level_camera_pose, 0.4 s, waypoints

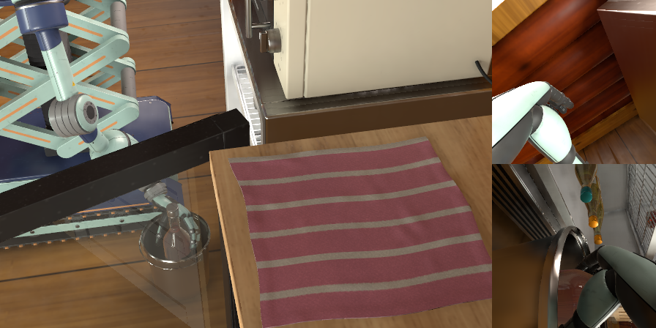R -227 1441 1253, -7 75 -65, 97 -11 -23, 92, tips 16 -6 124, 21 100 125, 4 101 125, -13 101 122. L 20 762 1732, 0 100 0, -99 0 -16, 96, tips 15 12 123, 21 -106 124, 4 -106 125, -13 -107 122. Camera 1606, -2 68 74, 100 3 0
R443860563493575435597489477092t500500500i500500500m500500500r500500500 L505691683500600500401500484096t500500500i500500500m500500500r500500500

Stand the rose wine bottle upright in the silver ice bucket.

R444827570493575435597489477093i500501500
